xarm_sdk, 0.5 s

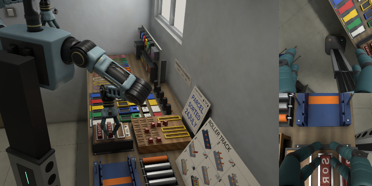R 160 -291 63, -37 -26 -89, -58 82 0, 15, tips 19 -15 131, 19 15 131, -19 16 131, -19 -16 131. L 352 213 464, 0 0 -100, 0 -100 0, 112, tips 19 66 131, 19 -66 131, -19 -66 131, -19 66 131. Base. Camera -768 -871 911, 79 36 -49, 42 -91 2
right.set_servo_cartesian([160.2, -291.0, 63.2, 179.7, -27.2, -144.5])
right.set_gripper_position(112)
right.move_thumb(18.5, -15.5, 131.0)
right.move_index(18.6, 15.5, 131.0)
right.move_middle(-18.6, 16.3, 131.3)
right.move_ring(-18.6, -16.2, 131.4)
left.set_servo_cartesian([352.0, 213.0, 464.1, 180.0, 0.1, 0.1])
left.set_gripper_position(850)
left.move_thumb(18.6, 66.1, 131.0)
left.move_index(18.6, -66.1, 131.0)
left.move_middle(-18.6, -66.1, 131.0)
left.move_ring(-18.6, 66.1, 131.0)
base.move(0.0, 0.0, 0.0)

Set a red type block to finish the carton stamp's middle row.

right.set_servo_cartesian([165.9, -292.0, 57.6, 172.3, -26.9, -140.7])
right.set_gripper_position(111)
right.move_thumb(18.5, -15.0, 131.5)
right.move_index(18.6, 15.6, 130.9)
right.move_middle(-18.6, 9.3, 129.3)
right.move_ring(-18.6, -9.2, 129.4)
left.set_servo_cartesian([352.1, 213.1, 464.1, 180.0, 0.1, 0.0])
